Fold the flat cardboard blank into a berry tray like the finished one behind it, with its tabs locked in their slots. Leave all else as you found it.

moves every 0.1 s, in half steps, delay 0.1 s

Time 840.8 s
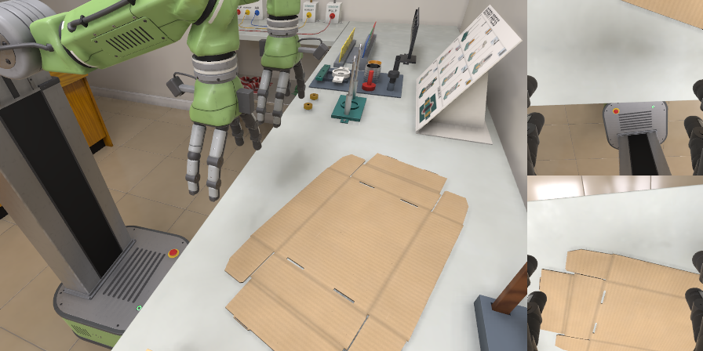C538 R486574353500600500543500590126t518426647i518574647m482574647r482426647e410526371 L511574408500600500457500410126t518574647i518426647m482426647r482574647e441517446

L496496501 B552532461
B553533460
B552533461
B551532462
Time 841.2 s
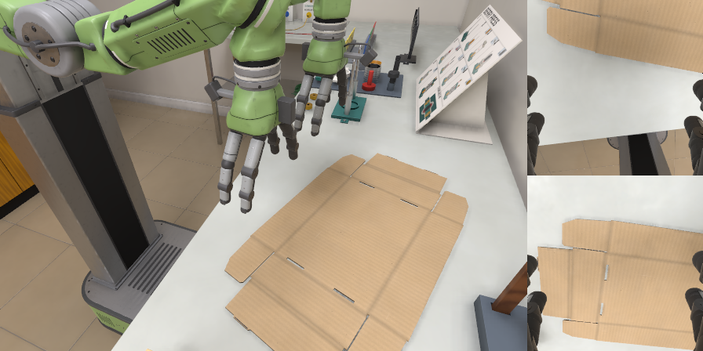C538 R500574346500600500553500585126t518426647i518574647m482574647r482426647e426526371 L532574397500600500447500415126t518574647i518426647m482426647r482574647e466517443

B548530464
B544528468
B538525472
B531520476
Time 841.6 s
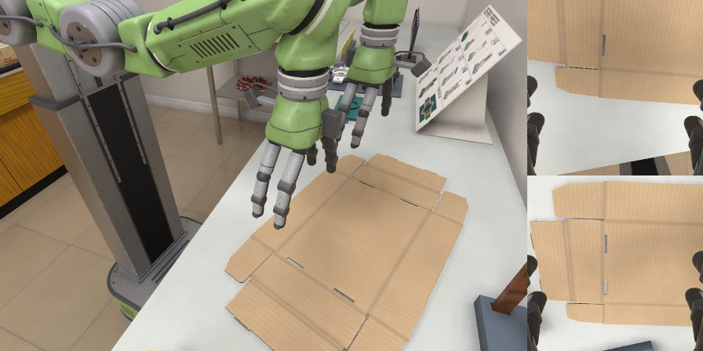C538 R513574338500600500561500579126t518426647i518574647m482574647r482426647e442526370 L550574385500600500439500421126t518574647i518426647m482426647r482574647e489517437

B524516481
B517511487
B509506493
hold
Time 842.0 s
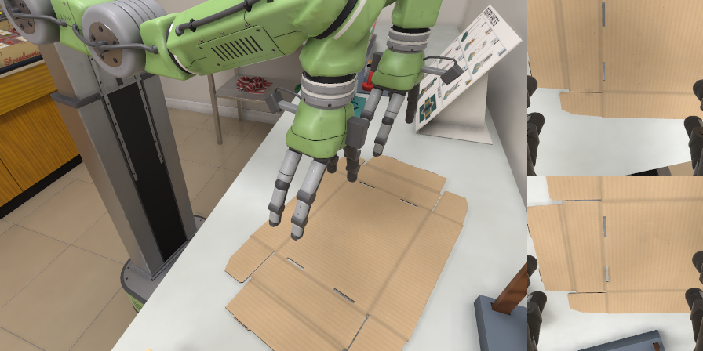C538 R518574333500600500565500576126t518426647i518574647m482574647r482426647e450527369 L558574379500600500435500424126t518574647i518426647m482426647r482574647e501517434

hold
hold
hold
hold
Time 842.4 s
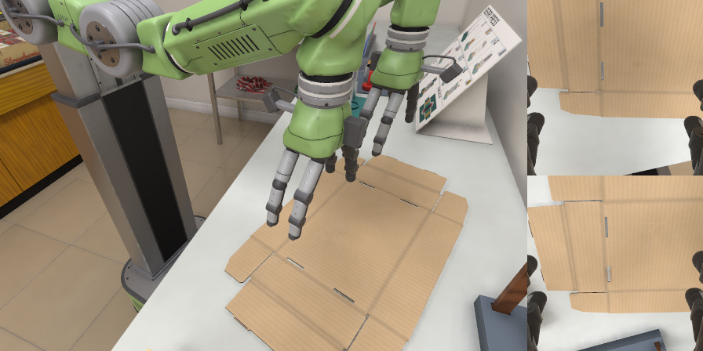C538 R517574333500600500565500576126t518426647i518574647m482574647r482426647e451527369 L556574379501600500435500424126t518574647i518426647m482426647r482574647e501517433

hold
hold
hold
hold
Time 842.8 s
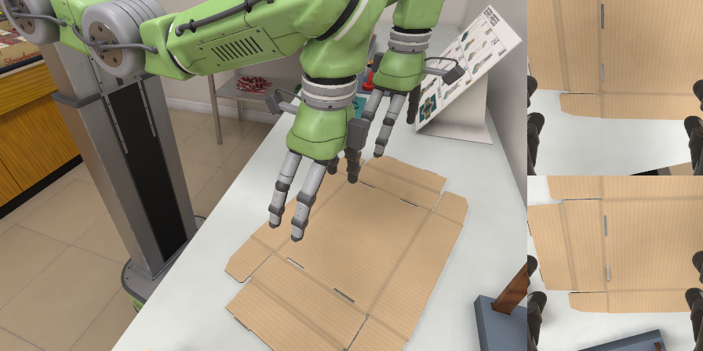C538 R518574333500600500565500576126t518426647i518574647m482574647r482426647e451526369 L558574378500600500435500424126t518574647i518426647m482426647r482574647e502517433

hold
R496500502
R498510501e505510497 L499510503e505508497
R501524502e505524497 L499526503e504524498
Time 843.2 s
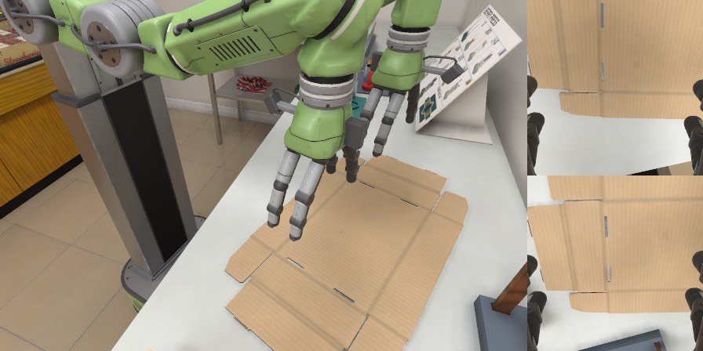C538 R518575333500600500565500576126t518426647i518574647m482574647r482426647e451527369 L557574379500600500435500424126t518574647i518426647m482426647r482574647e502517433

R499540503e504538498 L499542503e504540498
R499552503e502548499 L498550501e504546498
R496556502e502552499 L498554501e504548498
R498550501e504550498 L498550501e504548498
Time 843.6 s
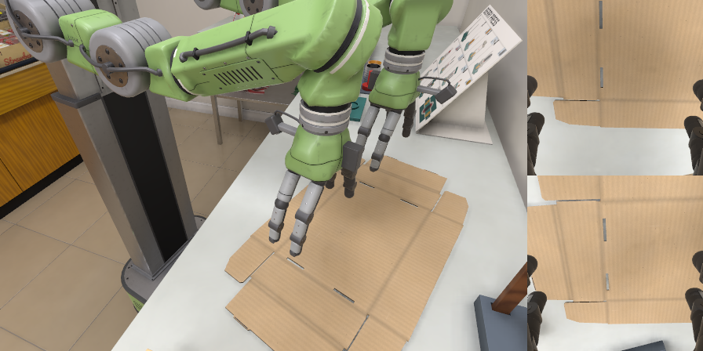C538 R518584333500600500565500576126t518426647i518574647m482574647r482426647e451534369 L557584379500600500435500424126t518574647i518426647m482426647r482574647e502525433

R498544501e504546498 L499544503e504546498
R498538501e504542498 L497538504e504542498
R496528502e504536498 L497528504e504536498
L498514501
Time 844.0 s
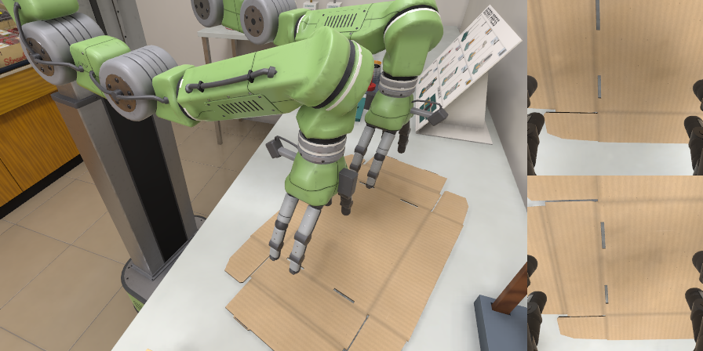C538 R518593333500600500565500576126t518426647i518574647m482574647r482426647e451544369 L557593379500600500435500424126t518574647i518426647m482426647r482574647e502534433

R499502503 L498502501
hold
hold
hold
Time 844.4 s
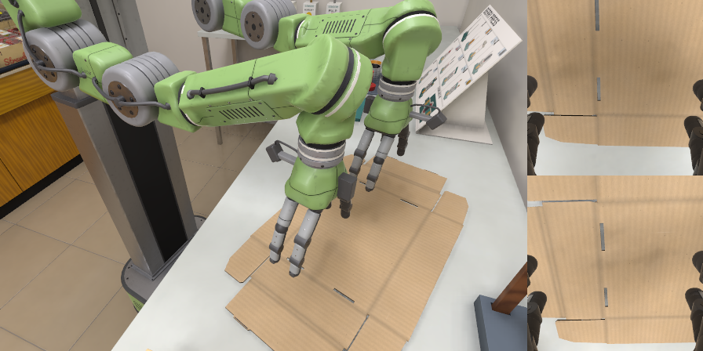C538 R518594333500600500565500576126t518426647i518574647m482574647r482426647e451546369 L557594378500600500435500424126t518574647i518426647m482426647r482574647e502537433

R498498501 E500502
E497518
E492542
E487563
E487565
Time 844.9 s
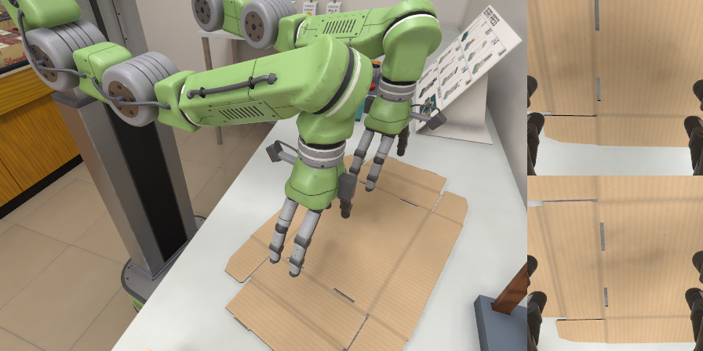C538 R518594333500600500565500576126t518426647i518574647m482574647r482426647e451546369 L557594378500600500435500424126t518574647i518426647m482426647r482574647e502537433

E491546
hold
hold
hold
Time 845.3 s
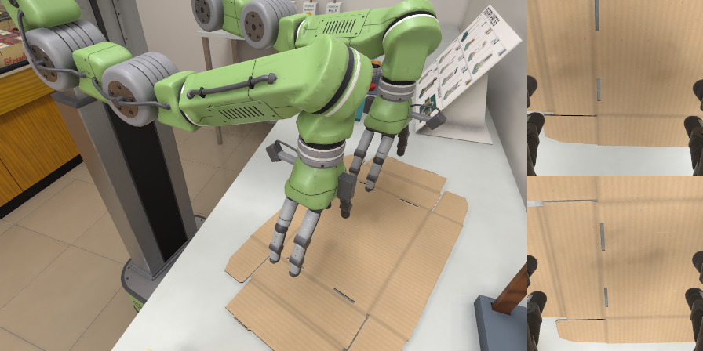C538 R518594333500600500565500576126t518426647i518574647m482574647r482426647e451546369 L557594378500600500435500424126t518574647i518426647m482426647r482574647e502537433

hold
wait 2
R500538504 L499538505
R501574506 L501576506
R501582506 L501586506
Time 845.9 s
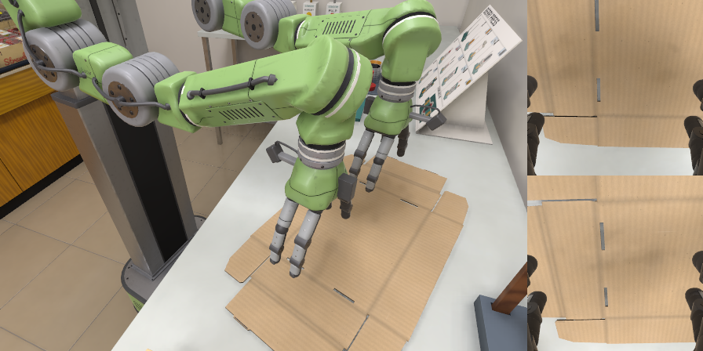C538 R518597333500600500565500576126t518426647i518574647m482574647r482426647e451547369 L557596379500600500435500424126t518574647i518426647m482426647r482574647e502538433

R503564501 L502564503500500500500
R498546501 L498546504
R497532502 L497532502
R497520502 L497520502
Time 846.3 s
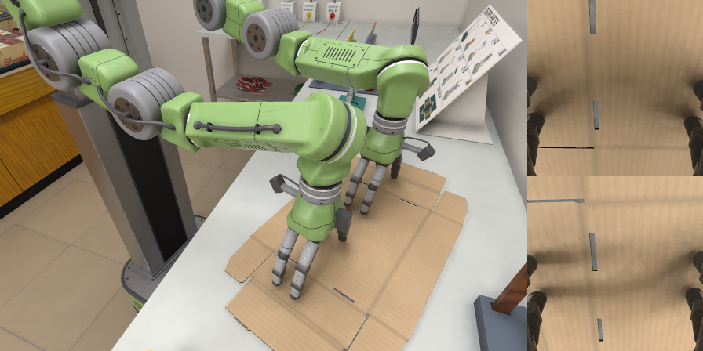C538 R519611333499600500565500576126t518426647i518574647m482574647r482426647e450553370 L558611379499600501435500424126t518574647i518426647m482426647r482574647e502543433

R498516504 L496520505
R497518511500498500500 L493520516500498500500
R496518521501494502500 L485520530501494502500
R493516539501488502500 L476520552502490503500i500501501
